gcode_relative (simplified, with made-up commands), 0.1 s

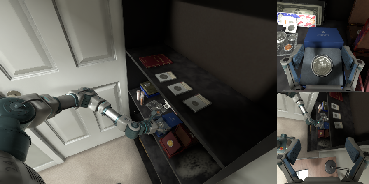R 349 -109 1383, 27 73 -63, 91 2 42, 96. L 609 244 801, 93 12 -35, 13 -99 0, 83. Base. Camera 312 -106 1437, 26 69 -67, 94 -35 0

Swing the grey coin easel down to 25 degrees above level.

T2 G91 G1 X-0.9 Y0.4 Z3.3 A0.5 B-3.0 C0.0 S78.3
